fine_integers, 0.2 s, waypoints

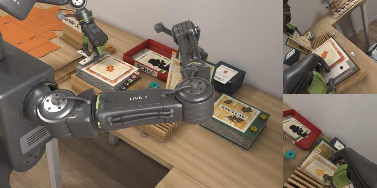R 568 -280 944, -2 1 -100, 100 -1 -2, 20, tips 15 29 124, 24 65 125, 7 64 125, -10 40 66, -21 39 60. L 468 74 891, -4 3 -100, 5 100 3, 9, tips 19 -30 107, 18 -62 108, 7 -45 63, -11 -43 56, -22 -42 51. Base. Camera -381 -716 1632, 66 43 -62, 59 -80 7
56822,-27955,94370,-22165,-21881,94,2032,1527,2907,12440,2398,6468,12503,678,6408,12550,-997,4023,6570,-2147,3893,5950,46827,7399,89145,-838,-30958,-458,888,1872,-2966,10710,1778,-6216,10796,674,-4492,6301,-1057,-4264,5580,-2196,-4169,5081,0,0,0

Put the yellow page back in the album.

56825,-27968,94358,-22164,-21878,87,2028,1509,2866,12453,2400,6492,12487,679,6392,12546,-997,4022,6659,-2122,3896,5954,46825,7346,89079,-833,-30964,-458,0,1872,-3492,10468,1883,-5520,10464,676,-4497,6297,-1080,-4292,5542,-2148,-4155,5120,14,1,0
